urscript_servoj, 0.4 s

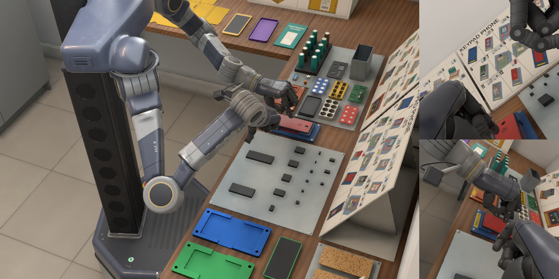R joints 65 53 -75 115 79 -83 -17, 383 -135 853, -12 8 -99, 49 87 1, 30, tips 16 15 107, 16 78 108, 7 43 75, -10 40 66, -22 40 59. L joints 56 35 -111 111 -29 -43 65, 483 -5 814, 57 -26 -78, -71 33 -63, 0, tips 21 -44 80, 18 -44 123, 6 -44 74, -10 -40 66, -22 -38 59. Torso joints 479. Base. Camera 439 -1351 1992, -11 72 -69, 99 10 -6
servoj([1.1287, 0.9212, -1.3054, 2.0006, 1.3825, -1.4529, -0.2981]) # right
rq_move(174) # right
set_thumb([0.016, 0.015, 0.107]) # right
set_index([0.016, 0.078, 0.108]) # right
set_middle([0.007, 0.043, 0.075]) # right
set_ring([-0.010, 0.040, 0.066]) # right
set_little([-0.022, 0.040, 0.059]) # right
servoj([0.9746, 0.6165, -1.9400, 1.9395, -0.5128, -0.7537, 1.1360]) # left
rq_move(255) # left
set_thumb([0.021, -0.044, 0.080]) # left
set_index([0.018, -0.044, 0.123]) # left
set_middle([0.006, -0.044, 0.074]) # left
set_ring([-0.010, -0.040, 0.066]) # left
set_little([-0.022, -0.038, 0.059]) # left
set_torso([0.479])
set_base([0.000, 0.000, 0.0000])

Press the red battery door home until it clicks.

set_thumb([0.015, 0.016, 0.108]) # right
set_index([0.015, 0.078, 0.108]) # right
set_middle([0.007, 0.043, 0.074]) # right
set_ring([-0.010, 0.040, 0.065]) # right
set_little([-0.021, 0.040, 0.058]) # right
servoj([1.0121, 0.5789, -1.9818, 1.8936, -0.5898, -0.7052, 1.1741]) # left
set_thumb([0.021, -0.045, 0.081]) # left
set_index([0.018, -0.046, 0.123]) # left
set_middle([0.006, -0.043, 0.074]) # left
set_ring([-0.010, -0.040, 0.067]) # left
